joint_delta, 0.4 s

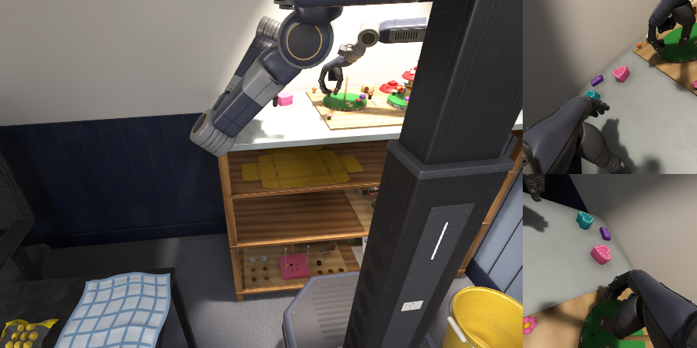R joints 27 82 -94 89 63 -53 33, 541 -7 938, 1 0 -100, 80 61 1, 32, tips 15 23 124, 24 70 125, 6 71 125, -10 40 65, -22 39 59. L joints 71 46 -73 130 36 -98 32, 407 234 975, 0 0 -100, -100 0 0, 96, tips 15 12 123, 21 -106 124, 4 -106 125, -13 -107 122, -28 -104 102. Torso joints 584. Base. Camera -532 367 1303, 83 -8 -55, -11 -99 -3

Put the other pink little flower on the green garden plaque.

R511475470650403459620501t500500500i500500500m500500500r500500501l500500500 L501498497499497502499500 B500500500
